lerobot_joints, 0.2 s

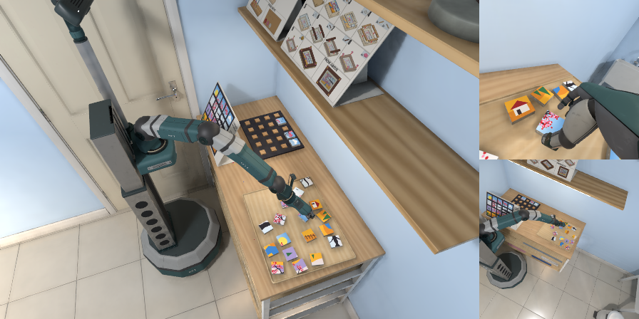R joints 45 70 61 8 31, 624 -515 47, 32 12 -94, 36 -93 0, 37, tips 15 11 124, 15 83 125, 6 43 74. Torso joints 677. Base. Camera 162 -1058 1227, 19 62 -76, 93 -36 -6
{"j1.pos": 44.7, "j2.pos": 70.2, "j3.pos": 60.6, "j4.pos": 7.9, "j5.pos": 31.0, "grip.pos": 39, "thumb_x.pos": 15.0, "thumb_y.pos": 11.2, "thumb_z.pos": 124.4, "index_x.pos": 15.2, "index_y.pos": 83.2, "index_z.pos": 125.2, "middle_x.pos": 6.4, "middle_y.pos": 43.4, "middle_z.pos": 74.0, "t1.pos": 677.2, "forward.pos": 0.0, "left.pos": 0.0, "turn_left.pos": 0.0}

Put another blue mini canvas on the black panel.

{"j1.pos": 44.7, "j2.pos": 71.4, "j3.pos": 59.7, "j4.pos": 7.5, "j5.pos": 30.9, "grip.pos": 39, "thumb_x.pos": 15.1, "thumb_y.pos": 11.5, "thumb_z.pos": 124.3, "index_x.pos": 15.3, "index_y.pos": 83.2, "index_z.pos": 125.2, "middle_x.pos": 6.4, "middle_y.pos": 43.5, "middle_z.pos": 74.1, "t1.pos": 677.1, "forward.pos": 0.1, "left.pos": 0.0, "turn_left.pos": 0.0}
